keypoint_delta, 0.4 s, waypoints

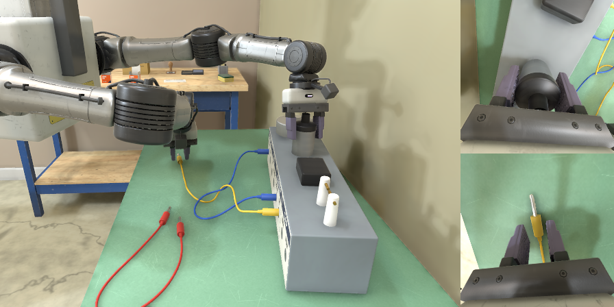R -146 399 952, -8 94 33, 97 0 23, 29. L 178 267 766, 4 97 -26, -99 0 -14, 52. Base. Camera 1253, 1 39 92, 100 -1 0

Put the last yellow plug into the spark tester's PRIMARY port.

R500514500501499499501499499 L500498500510500501490500499 B500500500
